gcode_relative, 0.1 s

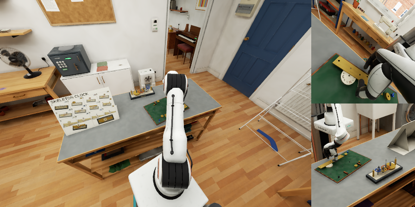R 462 -393 33, 0 -1 -100, -100 0 0, 27, tips 23 33 154, 23 100 157, 8 62 105, -14 57 93, -30 55 84. Camera 11 113 783, 60 -36 -72, -52 -86 0

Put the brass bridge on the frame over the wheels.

G91 G1 X-0.1 Y-0.4 Z-2.7 A0.0 B0.0 C0.0 S26.3
